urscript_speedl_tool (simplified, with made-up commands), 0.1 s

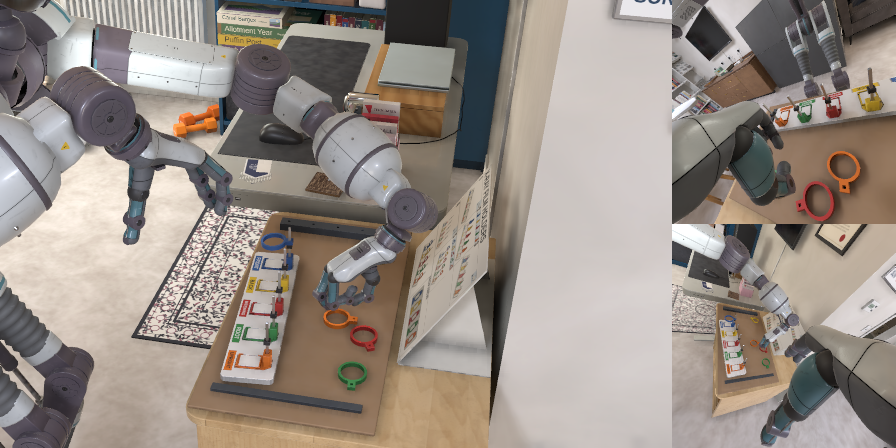R -215 706 1081, 0 100 0, 75 0 67, 119, tips 21 -14 152, 30 130 154, 6 130 155. L 57 1120 1391, -4 100 -4, 91 5 41, 12, tips 24 -35 134, 26 -81 135, 9 -54 93. Camera 1230, 2 55 84, 100 -3 0

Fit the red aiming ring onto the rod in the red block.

right: speedl(in_tool([0.000, 0.000, 0.000, 0.00, 0.00, 0.00]), a=5)
right: rq_move(0)
right: set_thumb([0.000, 0.000, 0.000])
right: set_index([0.000, 0.000, 0.000])
right: set_middle([0.000, 0.000, 0.000])
left: speedl(in_tool([-0.019, 0.032, 0.058, -0.03, 0.06, 1.66]), a=5)
left: rq_move(229)
left: set_thumb([0.000, 0.000, 0.000])
left: set_index([0.000, 0.000, 0.000])
left: set_middle([0.000, 0.000, 0.000])
